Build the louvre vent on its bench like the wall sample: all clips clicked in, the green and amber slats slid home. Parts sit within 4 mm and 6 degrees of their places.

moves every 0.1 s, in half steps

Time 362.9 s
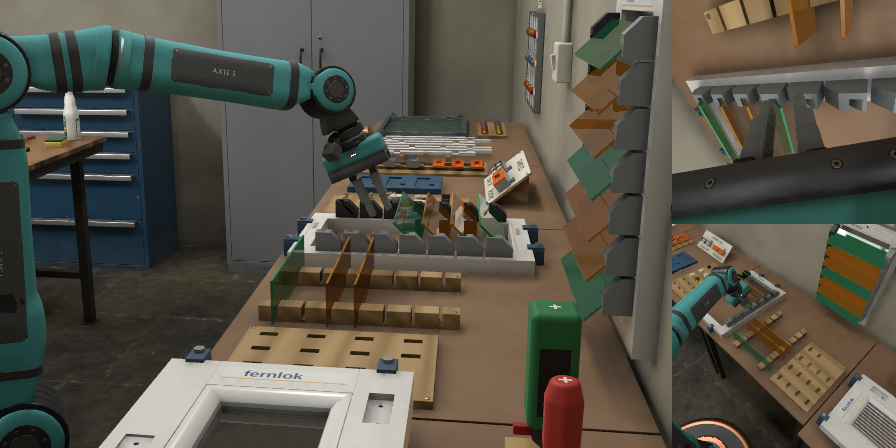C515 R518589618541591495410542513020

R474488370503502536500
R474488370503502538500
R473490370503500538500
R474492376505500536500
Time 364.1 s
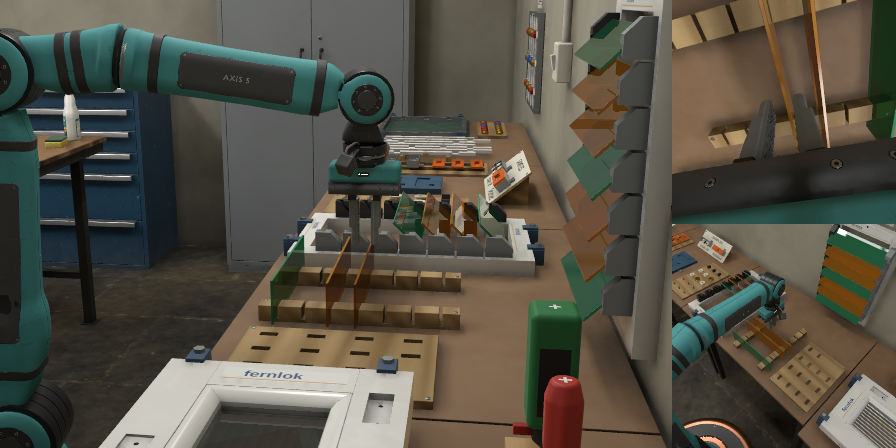C515 R509591575500600501401500514020

hold
hold
hold
R499498504
hold
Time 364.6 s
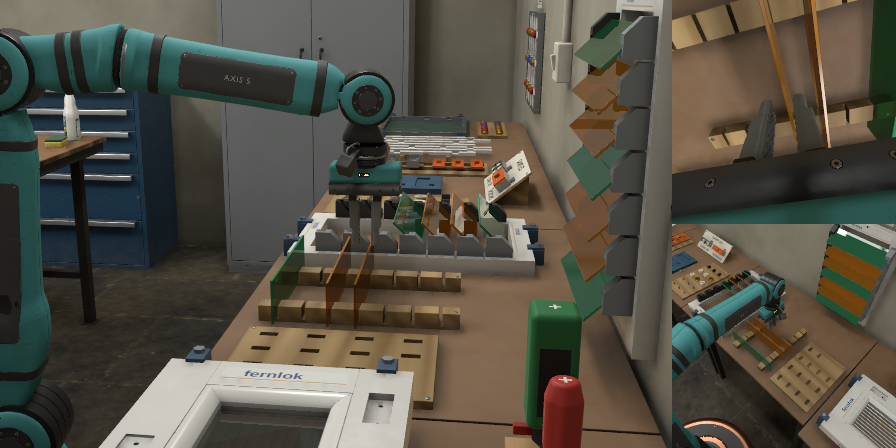C515 R509591576500600501401500515020

hold
hold
hold
R498512500
R496528501
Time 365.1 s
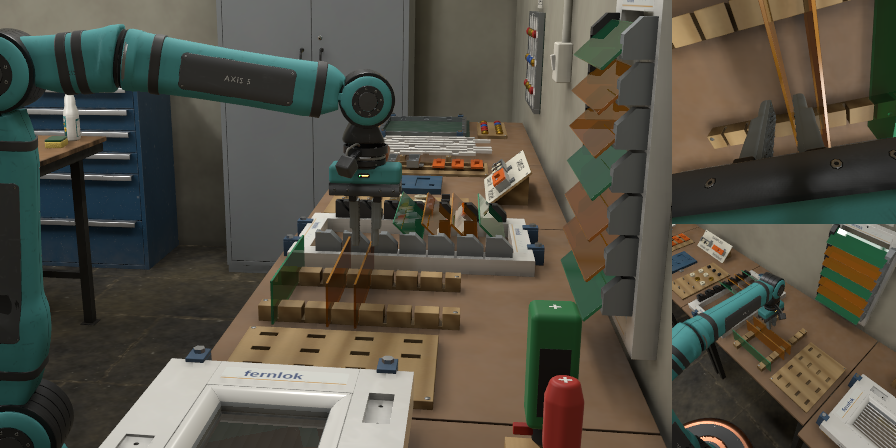C515 R509592576500600501401500515020

R496548501
R498556500
R498554500
R498544500
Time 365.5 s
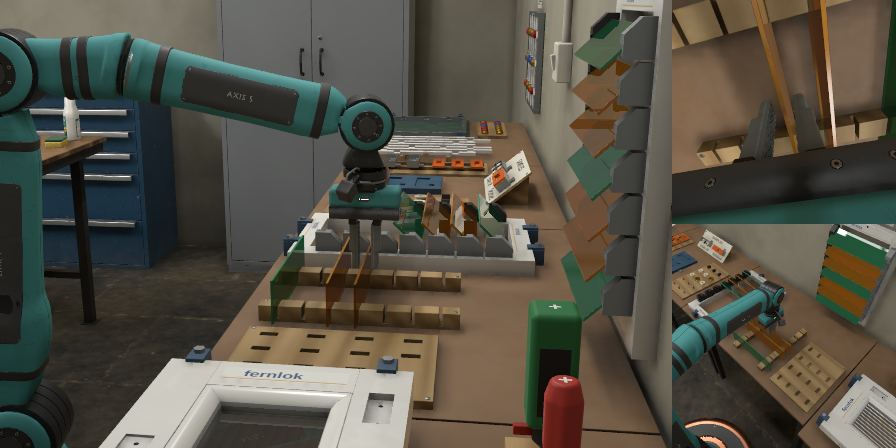C515 R509602576500600500401500515020

R498526500
hold
hold
R498498498498500500480
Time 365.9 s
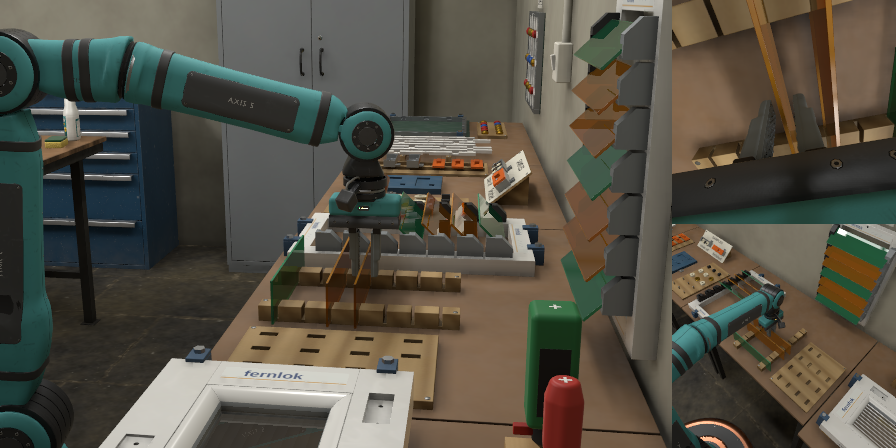C515 R509605576500600501401500515020

hold
R498498500
hold
R498498500500500498500
hold
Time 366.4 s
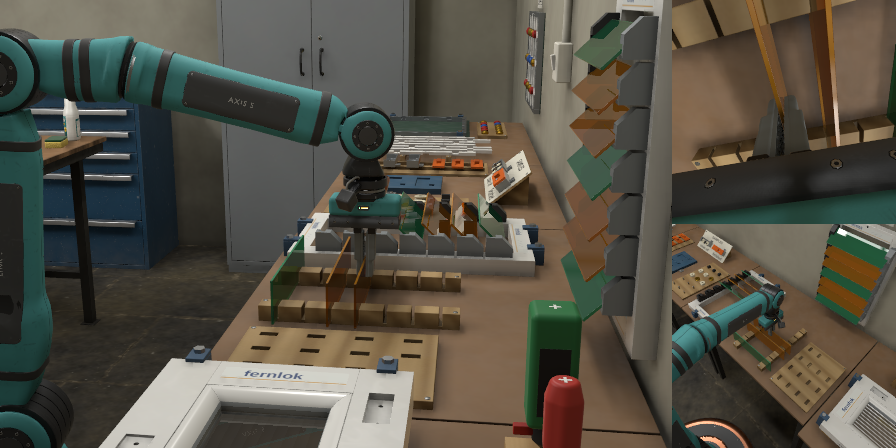C515 R509605576500600500401500514004

R498496500
R498488500
R498476500
R498452500
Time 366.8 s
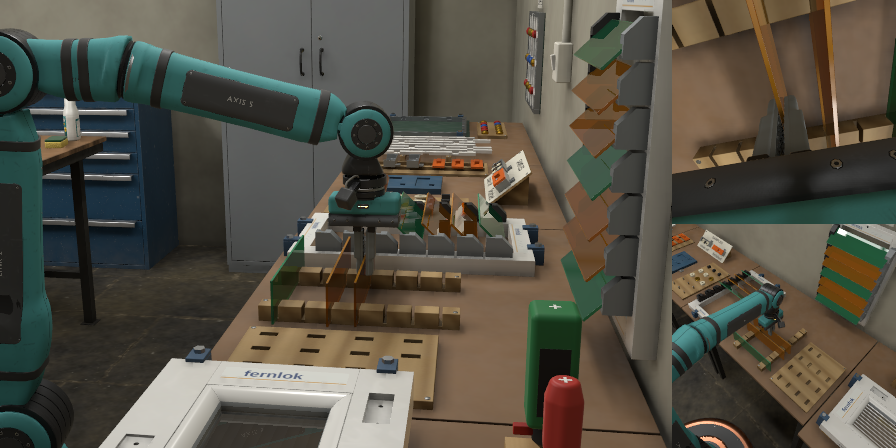C515 R509603576500600500401501514004

R498428500
R498402502
R499390506
R498404525499500494500
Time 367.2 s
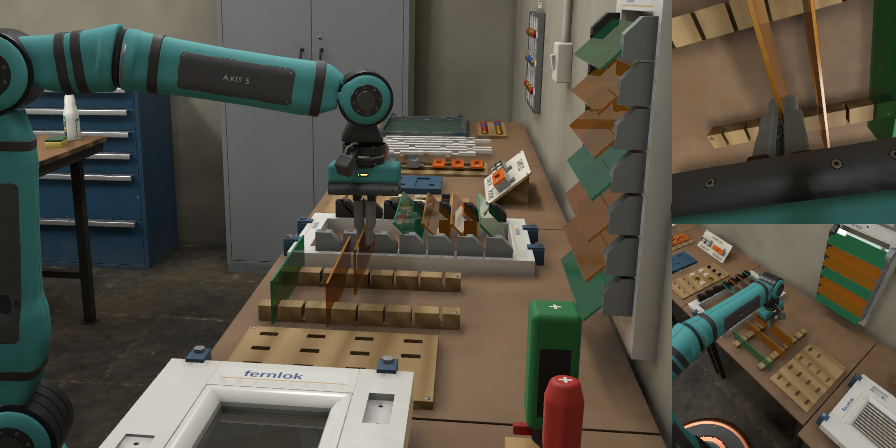C515 R509589576501600500401501514004

R497430547498500488500
R496464581495500479500
R497484606494500471500
R498498624493500465500
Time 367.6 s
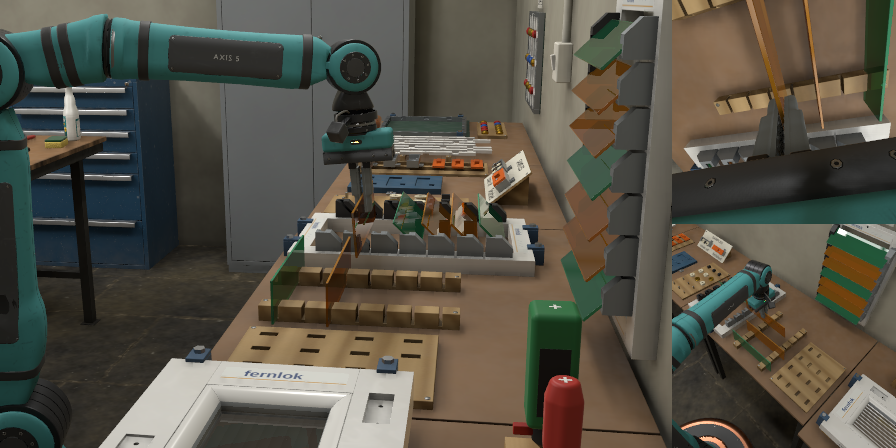C515 R509580585509600498401509515004

R495500630494500462500
R496502634494500462500
R496502634494500462500
R497502634494500462500
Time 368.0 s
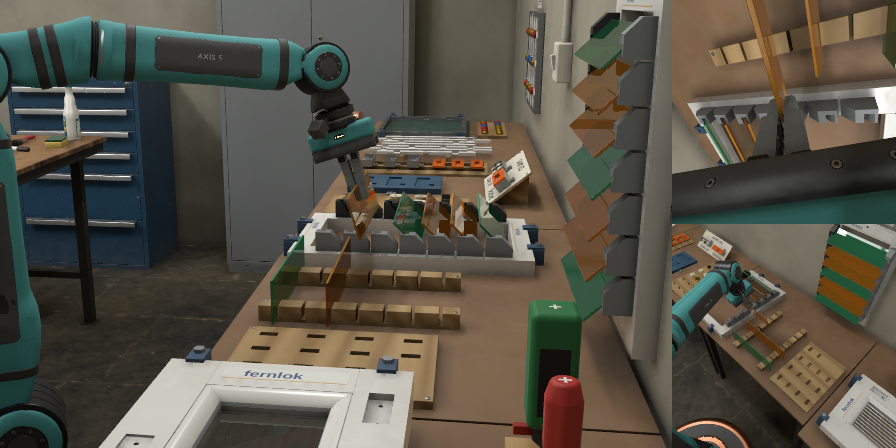C515 R509580608530595493406531514004

R497502632496500462500
R495500632496498462500
R495500632494498464500
R495500632494500464500
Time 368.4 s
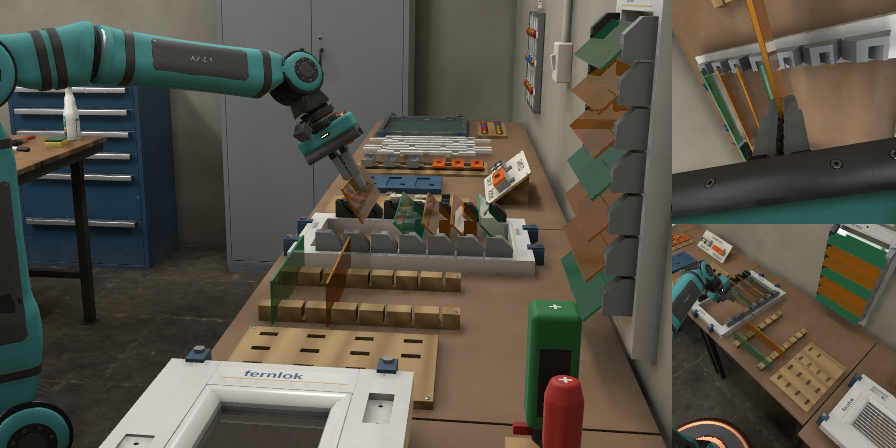C515 R508581634553584489417554512004

R497504626494500464500
R500516605495500470500
R504530576496498476500
R509540543
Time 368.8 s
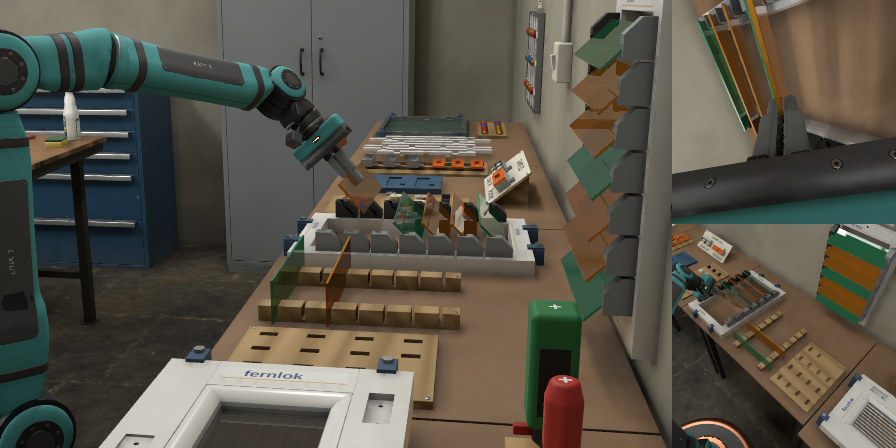C515 R509584654567572486428569510004

R507538517
R505524503500500498500
hold
hold
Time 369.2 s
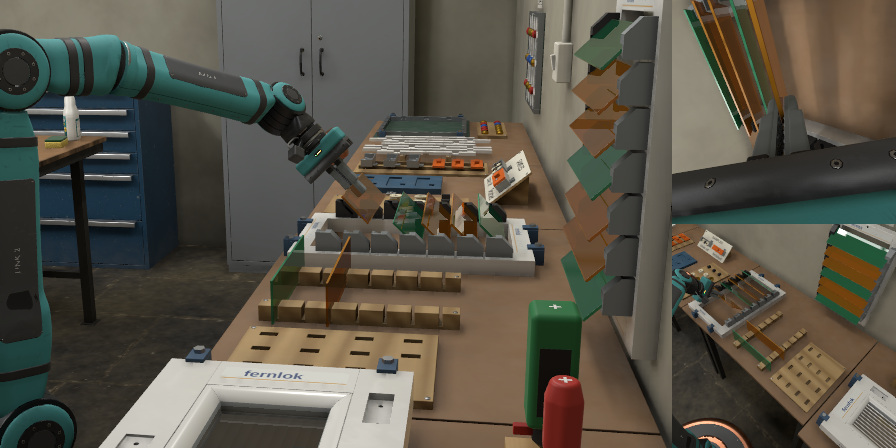C515 R510589657569570486430571510004

hold
hold
hold
R499496496
R499496494
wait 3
R504502497
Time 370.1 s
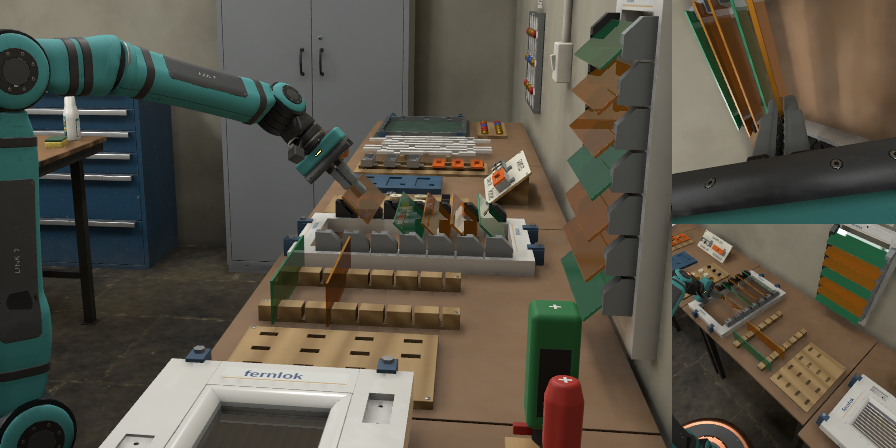C515 R510589656569570485430571510004

R508508497500502500500
R512510496
R510508496
R508504499500500498500
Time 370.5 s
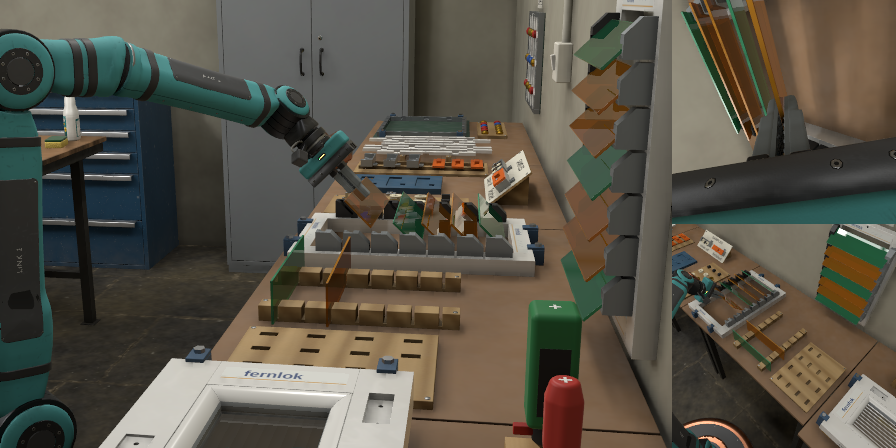C515 R512591656569571485430571510004

R504502501
R505502503
R504502501
R508506497502498500500
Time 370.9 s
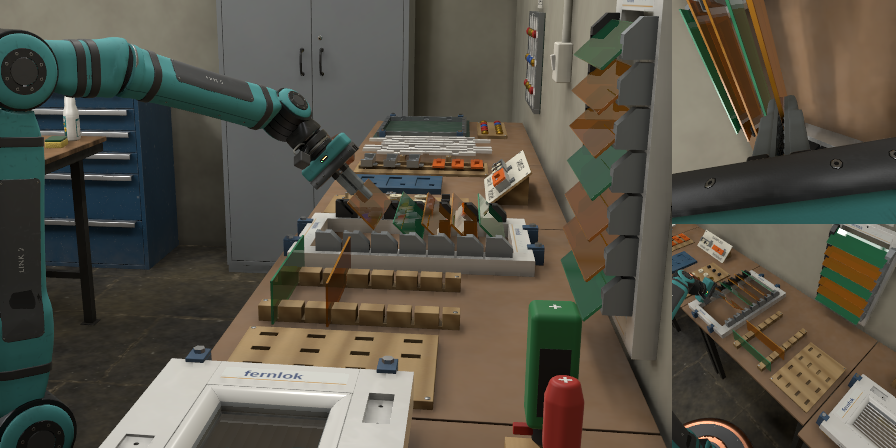C515 R513592657570570485431571510004

R509508494504496499500
R511510492506496499500
R511510492506496499500
R507506493
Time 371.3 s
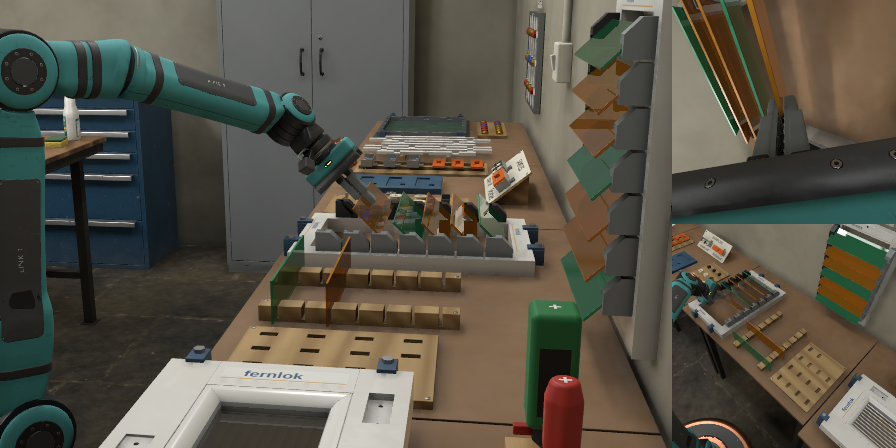C515 R515595656570570488430571511004

hold
hold
hold
R506502497
R514510496
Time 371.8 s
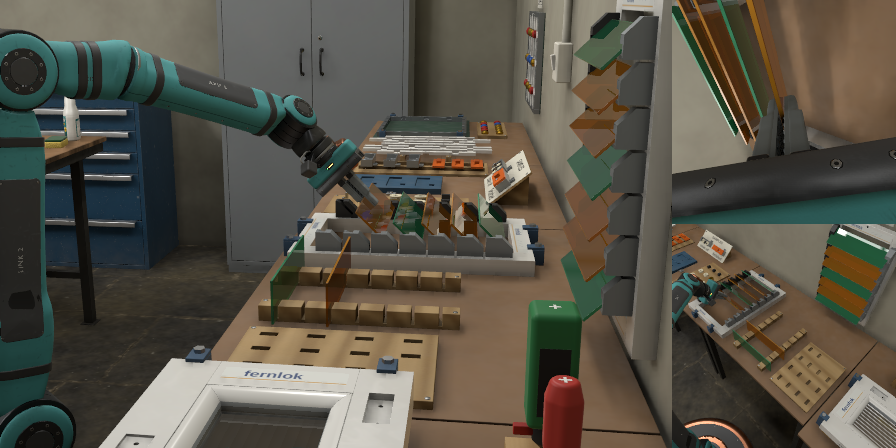C515 R516596656570570489430571511004

R519518495
R521520495
R517516495
R514512496500500500516
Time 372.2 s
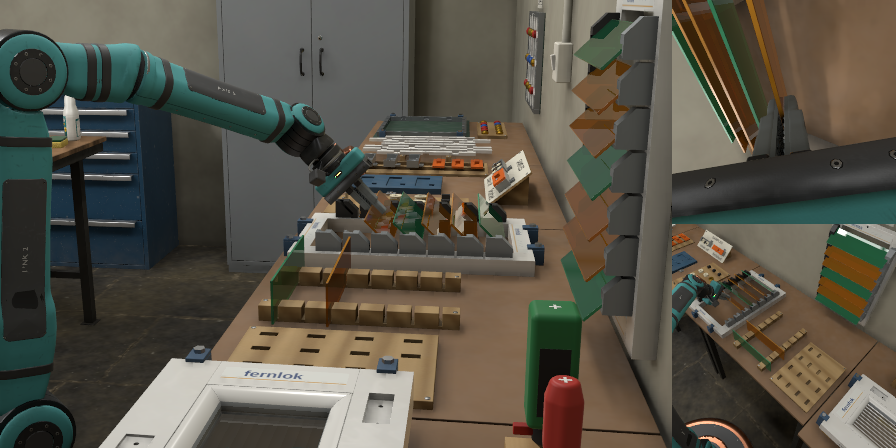C515 R520599655570570489430571511004

hold
R502500498
hold
R493492497
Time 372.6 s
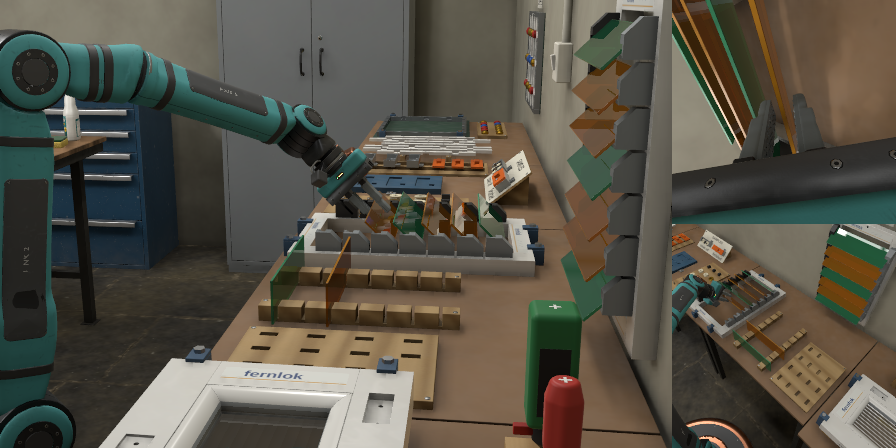C515 R521600655570570489430571511020

R490490498
R482482501
R468466503
R456454501
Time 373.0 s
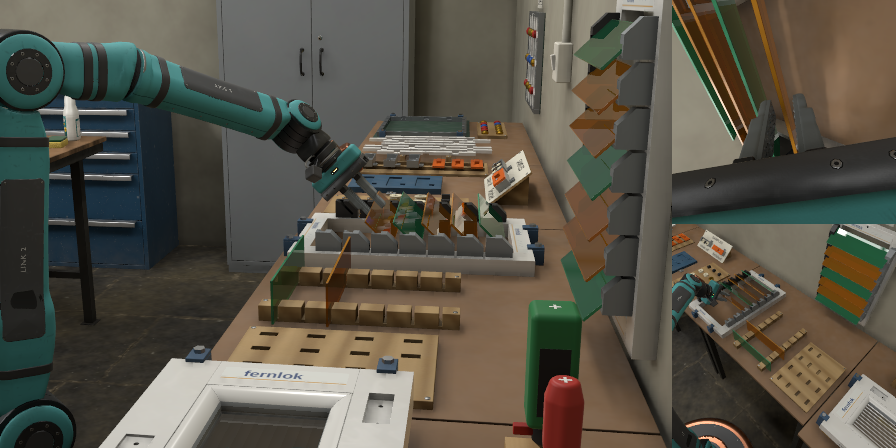C515 R518598655570571489430571511020

R451450485501500504500
R456458462502500512500
R467472428503500522500
R475484401506500527500
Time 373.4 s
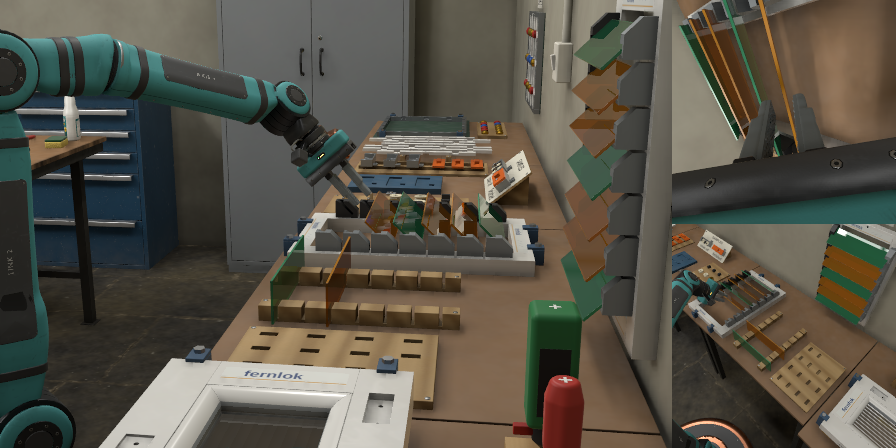C515 R510590648564576490425565511020

R480490380507500533500
R479492372505500536500
R478490370506500538500
R478490370506500538500
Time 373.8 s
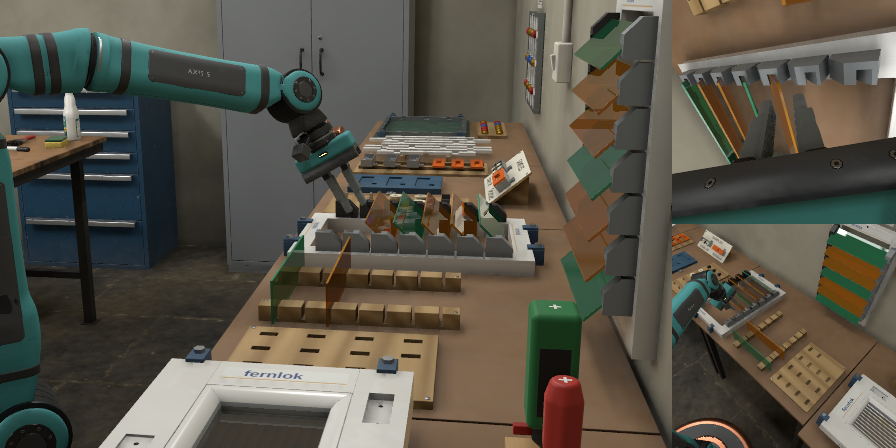C515 R506589626546588493413547513020

R479490370506500538500
R479490370506500538500
R479490370503500536500
R479490370503500536500
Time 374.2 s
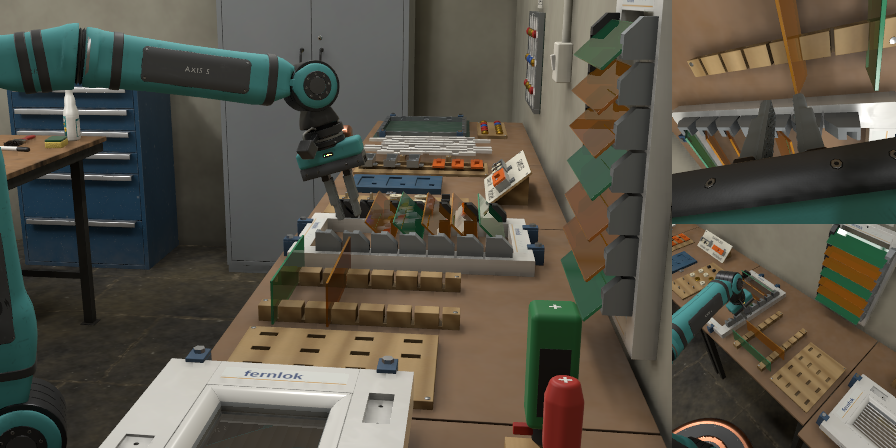C515 R503588606528596497405529514020

R480488372503502536500
R479490376503502538500
R481498392503502534500
R484508413502500526500
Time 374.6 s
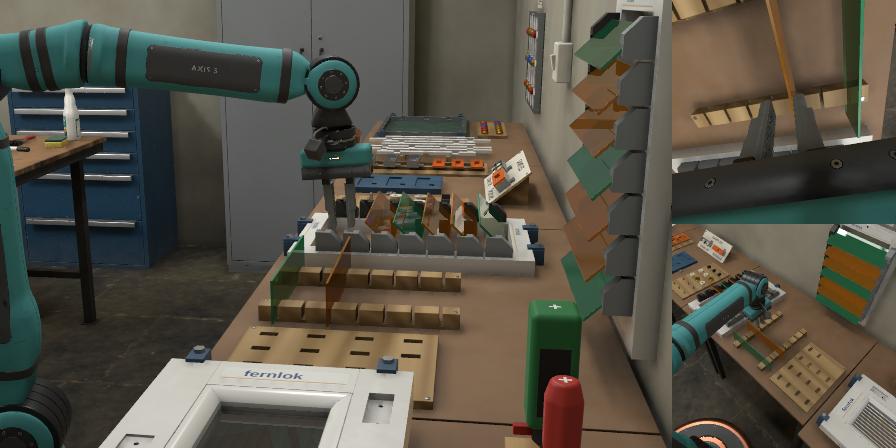C515 R500586582505600500401505514020

R488522445500500516500
R494528471
R496524488
hold
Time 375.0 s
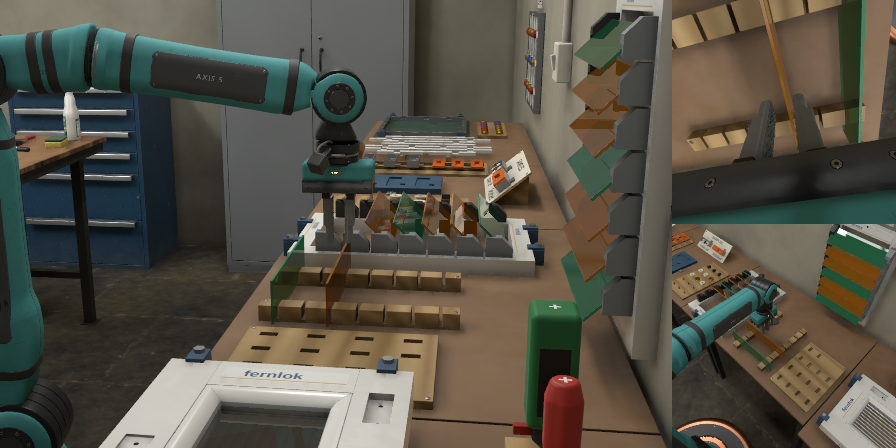C515 R499591577500600500401500514020

hold
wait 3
R500498502
hold
R498498502
